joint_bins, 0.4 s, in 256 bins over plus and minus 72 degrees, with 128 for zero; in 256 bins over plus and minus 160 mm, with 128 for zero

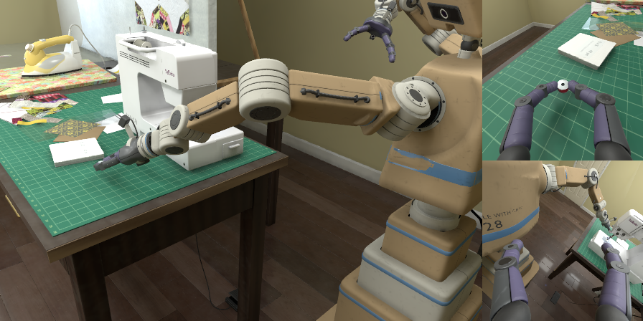R joints 102 37 -55 96 -67 53 141, 325 -58 291, -34 84 -42, 80 49 35, 126, tips 0 -74 146, 0 74 147. L joints -52 117 15 76 -4 -19 -139, 571 691 43, 79 41 -46, 46 -89 0, 13, tips 0 16 146, 0 -14 146. Torso joints 390. Camera -310 1021 494, 66 -60 -44, -66 -75 3

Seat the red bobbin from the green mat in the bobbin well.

128 128 128 128 128 128 128 255 128 128 128 128 128 128 181 116 110 164 98 125 119 0 128 128 128 128 128 128 128
